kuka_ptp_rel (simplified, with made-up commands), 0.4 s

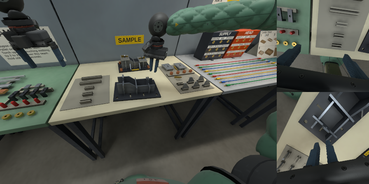R joints 127 49 -112 123 -67 83 -74, 608 -174 129, 0 0 -100, 60 80 0, 17. L joints 143 62 -121 124 -62 92 53, 571 312 213, 0 0 -100, -4 -100 0, 110. Torso joints 477. Camera 142 -12 389, 73 -12 -67, -16 -99 0

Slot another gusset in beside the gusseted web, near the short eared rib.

R: PTP_REL {A1 5.17, A2 10.90, A3 -4.19, A4 3.67, A5 -1.12, A6 3.83, A7 16.05}
L: PTP_REL {A1 -0.05, A2 -0.02, A3 -0.01, A4 -0.03, A5 -0.02, A6 -0.02, A7 -0.02}
